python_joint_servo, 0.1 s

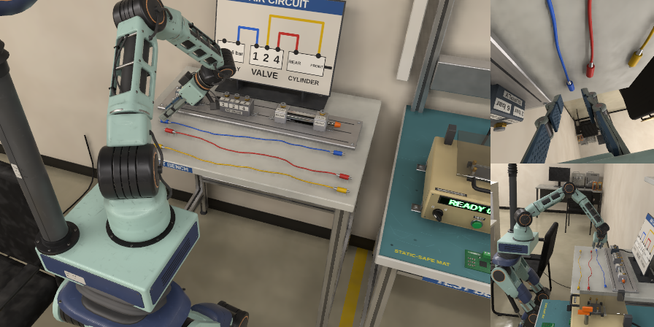R joints -27 54 -31 92 77 73 40, 547 244 50, -8 69 -72, -99 -11 0, 41. Torso joints 320. Camera -519 -489 911, 70 30 -65, 39 -92 -1
arm.servo_j([-0.471, 0.948, -0.544, 1.605, 1.351, 1.277, 0.706])
arm.gripper.move(0.041)
torso.move(0.320)

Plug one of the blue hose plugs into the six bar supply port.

arm.servo_j([-0.475, 0.952, -0.538, 1.610, 1.363, 1.264, 0.705])
